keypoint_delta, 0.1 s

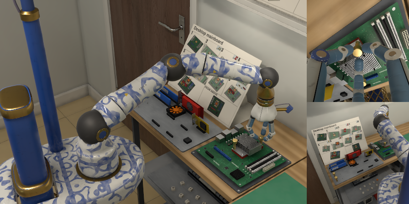R 358 1136 1385, 1 100 0, -48 1 -88, 22, tips 0 -18 146, 18 7 147, -17 12 147. Base. Camera 1212, -2 57 82, 100 4 0

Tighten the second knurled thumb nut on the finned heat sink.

R501501499479500501516499500t500501499i500500500m501500500 B500500500
